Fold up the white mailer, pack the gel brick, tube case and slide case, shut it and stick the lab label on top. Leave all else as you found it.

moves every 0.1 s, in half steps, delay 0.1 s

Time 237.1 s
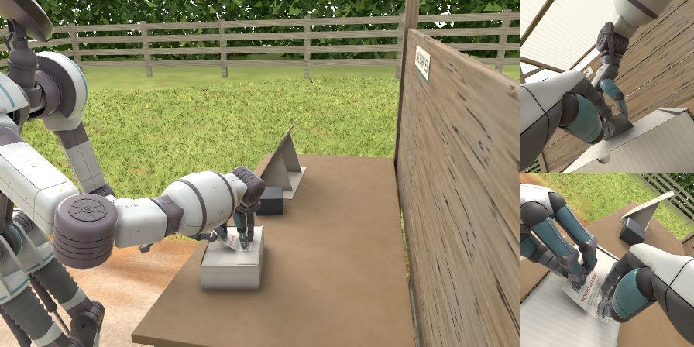C521 R481666549500600498508502600018t522539653i530577654m506577654e407601443 L462661550587550493450587504000t521451653i530435654m506434654e333670648

hold
Rt499500500
Rm500502501
hold
hold
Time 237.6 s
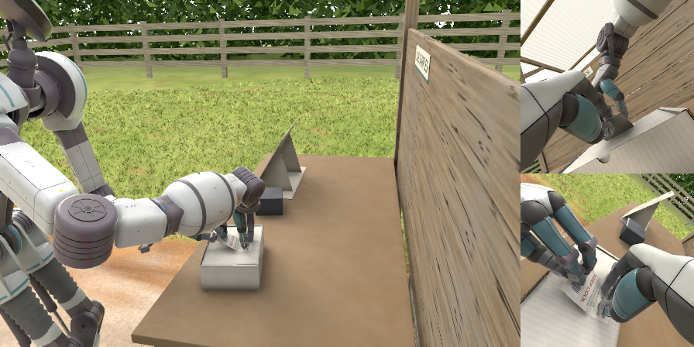C521 R482667549500600498508502600017t522539653i530576654m506576654e407601443 L462661550587550493450587504000t521451653i530435654m506435654e333670648

Ri499502501m499503501 Lt500495499i500503499m500502500
Lt499500500i500501500m500501500
Rt499500500 Lt500501500i500499500m500499500
Rt499500500i500503501m500503501
Lt500501500i500498500m500498500
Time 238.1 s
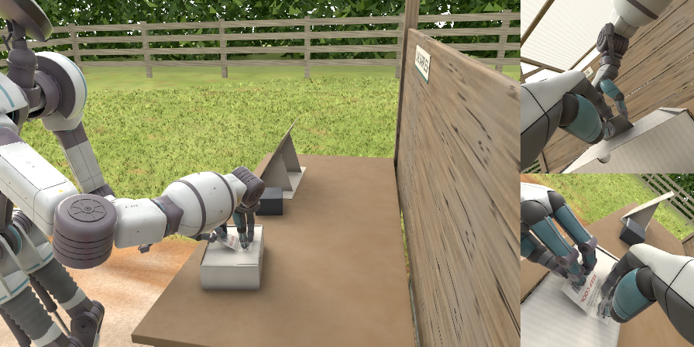C521 R481666549500600498508502600017t521539653i529576654m505577654e407601443 L462661550587550493450587504000t521453653i530435654m506434654e333670648

Ri500504501 Li500498500m500498500
Lt500505500i500495500m500494500
Rm500503502 Lt500510499i500490500m500490500
Lt500513499i500489500m500490500
Ri500505502 Lt500511499
